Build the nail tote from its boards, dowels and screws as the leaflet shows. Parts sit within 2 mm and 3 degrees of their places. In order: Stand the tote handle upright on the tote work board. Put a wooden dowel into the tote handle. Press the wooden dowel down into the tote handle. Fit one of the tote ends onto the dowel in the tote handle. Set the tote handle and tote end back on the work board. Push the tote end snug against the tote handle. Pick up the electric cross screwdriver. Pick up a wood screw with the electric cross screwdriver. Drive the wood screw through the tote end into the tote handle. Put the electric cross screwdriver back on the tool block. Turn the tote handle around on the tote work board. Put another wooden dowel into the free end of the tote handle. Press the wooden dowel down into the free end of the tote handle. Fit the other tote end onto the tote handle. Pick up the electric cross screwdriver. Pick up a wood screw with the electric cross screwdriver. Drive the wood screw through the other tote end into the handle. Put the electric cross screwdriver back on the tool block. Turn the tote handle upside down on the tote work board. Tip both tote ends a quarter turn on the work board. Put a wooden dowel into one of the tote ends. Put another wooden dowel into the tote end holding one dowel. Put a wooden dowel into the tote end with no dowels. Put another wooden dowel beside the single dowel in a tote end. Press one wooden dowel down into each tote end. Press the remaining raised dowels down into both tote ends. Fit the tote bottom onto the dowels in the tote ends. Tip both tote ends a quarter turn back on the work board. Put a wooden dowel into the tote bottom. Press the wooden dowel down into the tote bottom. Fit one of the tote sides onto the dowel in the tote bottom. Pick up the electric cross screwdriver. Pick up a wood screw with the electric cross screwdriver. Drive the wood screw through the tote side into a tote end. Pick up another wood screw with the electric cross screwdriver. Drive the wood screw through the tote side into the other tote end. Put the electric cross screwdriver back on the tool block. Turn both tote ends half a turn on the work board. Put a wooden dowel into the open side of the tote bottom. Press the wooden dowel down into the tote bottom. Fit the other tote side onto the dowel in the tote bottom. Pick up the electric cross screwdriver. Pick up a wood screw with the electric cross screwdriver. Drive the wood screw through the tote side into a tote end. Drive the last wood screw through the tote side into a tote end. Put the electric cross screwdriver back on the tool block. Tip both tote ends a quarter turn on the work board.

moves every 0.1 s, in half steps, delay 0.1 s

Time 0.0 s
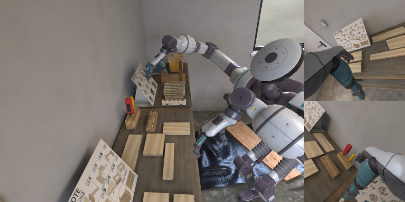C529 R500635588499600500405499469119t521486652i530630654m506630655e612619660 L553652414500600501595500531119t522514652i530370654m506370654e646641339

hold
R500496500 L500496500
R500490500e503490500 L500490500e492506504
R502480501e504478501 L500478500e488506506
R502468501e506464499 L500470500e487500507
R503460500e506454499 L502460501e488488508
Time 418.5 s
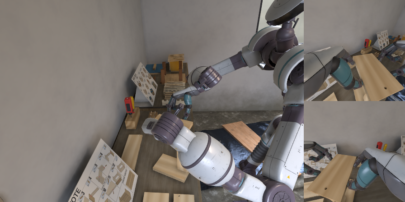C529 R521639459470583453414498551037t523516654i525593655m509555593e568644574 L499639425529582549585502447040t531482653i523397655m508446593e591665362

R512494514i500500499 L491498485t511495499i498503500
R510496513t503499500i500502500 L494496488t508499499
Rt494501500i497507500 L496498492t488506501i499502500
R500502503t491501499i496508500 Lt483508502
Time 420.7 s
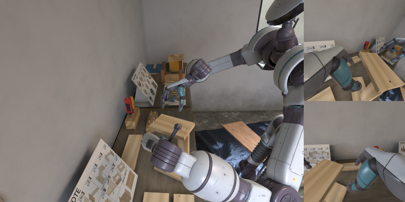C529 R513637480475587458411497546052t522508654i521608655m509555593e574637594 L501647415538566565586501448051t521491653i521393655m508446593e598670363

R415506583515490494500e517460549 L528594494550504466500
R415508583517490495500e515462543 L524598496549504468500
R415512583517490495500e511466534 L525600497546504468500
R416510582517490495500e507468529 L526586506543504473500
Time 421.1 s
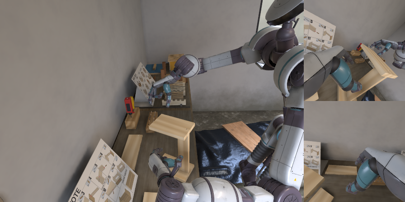C529 R497639497483593466408496538057t522505654i521610655m509555593e578630604 L508664414550531581585501447053t521492653i521392655m508446593e608682373

R416508582517490495500e504468521 L525568510533504478500
R416508582517490495500e500470516 L522544515521504486500
R416510582515490494500e497472510 L516522515509502492500
R416510582517490495500e494472508 L508506509503500497500
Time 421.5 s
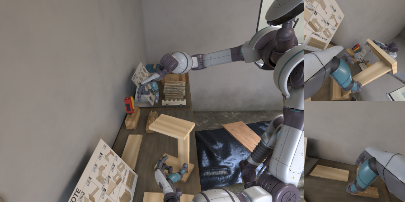C529 R481641514489597476405497531057t522505654i521610655m509555593e578623609 L513677416555502584584501445053t521492653i521392655m508446593e614689382

R416512582517490495500e490472502
R418512580517488495500 L500502500
R416512579517488495500
R416512579517490495500
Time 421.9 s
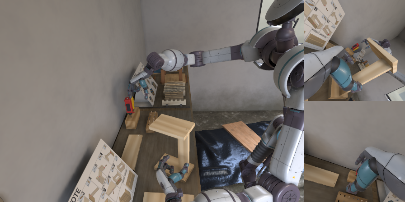C529 R464643531495599487403498523057t522505654i521610655m509555593e576617609 L514678417555501584584500445053t521492653i521392655m508446593e615690383

R420514577517492495500
R433520564514492498500
R450528550511494499500e486490486
R470530527507496501500
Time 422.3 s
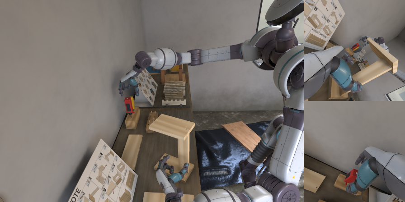C529 R449645547500600497401500516057t522505654i521610655m509555593e572613605 L514678417555501584584500445053t521492653i521392655m508446593e615690383

R486522512
R496516502
R500508500
hold
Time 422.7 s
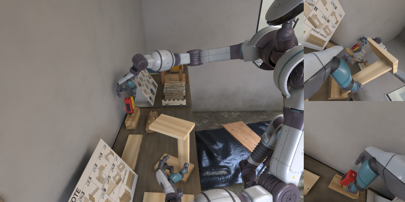C529 R445650551500600500401500514057t522505654i521610655m509555593e571614604 L514678417555501584584500445053t521492653i521392655m508446593e615690383

hold
hold
Ri500501500m500500501
Rt499495500i502506501m499501514
Rt500489500i505512500m498512538
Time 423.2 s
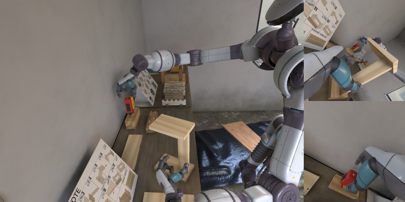C529 R445650551499600500401499515057t522505654i521611655m509555593e571614604 L514678417555501584584500445053t521492653i521392655m508446593e615690383

Rt500484499i507512500m497546556
Rt500486498i507512498m498571546
Ri504508498m499563523
Rm500530503
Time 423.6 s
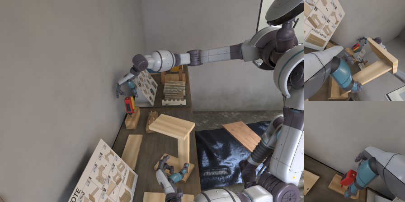C529 R445650551499600500401499515099t521490653i528625655m505594651e571614604 L514678417555501584584500445053t521492653i521392655m508446593e615690383

Rm500512499
Ri500501500
hold
hold
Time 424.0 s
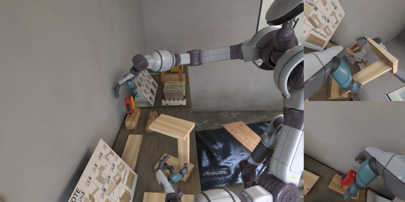C529 R445650551499600500401499515119t521487652i530630653m505628654e571614604 L514678417555501584584500445053t521492653i521392655m508446593e615690383

Lt500503500i501496500m500500505
Lt500509501i503489501m499498524
Lt500516500i506483500m498473550
Lt500518499i507484499m497434554
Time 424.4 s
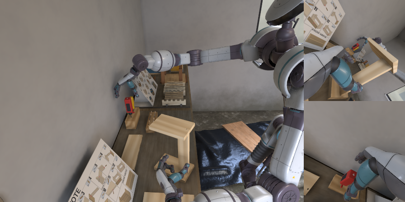C529 R445650551499600500401499515119t521486652i530630653m505630654e571614604 L514678417555501584584500445062t521498654i523384655m508446608e615690383

Lt500513498i506490498m499435536
Lm500455512
Lm500478500
hold
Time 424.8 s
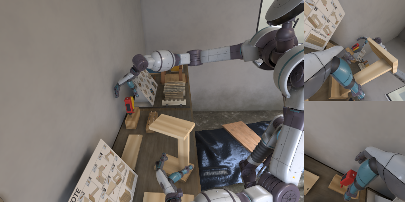C529 R445650551499600500401499515119t521486652i530630653m505630654e571614604 L514678417555501584584500445117t521514652i530373654m506379655e615690383

hold
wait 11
L502500501t500493501i500502500m500503500
L505500504t500490501i500505500m500507500
L507500508t500488501i500508500m500510500
